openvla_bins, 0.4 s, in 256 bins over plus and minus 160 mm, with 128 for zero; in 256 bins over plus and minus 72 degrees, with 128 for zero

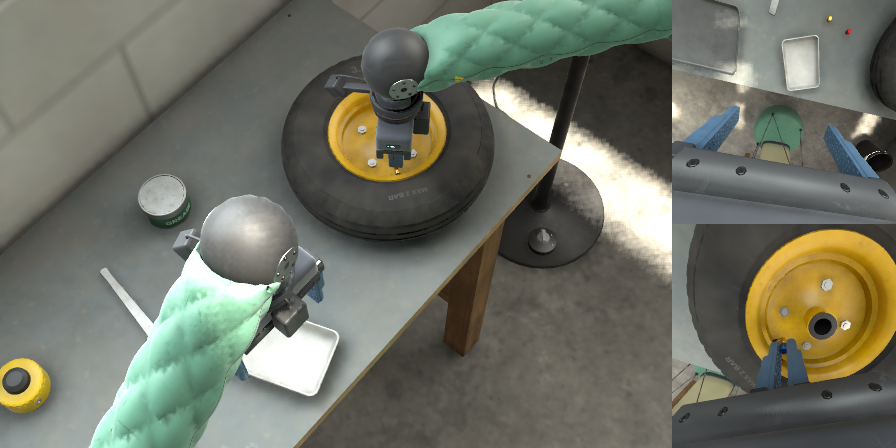R 88 -100 1300, 6 48 88, 11 -88 47, 9. L -65 117 988, 6 48 88, 67 -67 32, 110. Camera 1190, -6 -47 -88

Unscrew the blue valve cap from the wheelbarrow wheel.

128 128 128 128 128 127 44 128 128 128 128 128 128 255
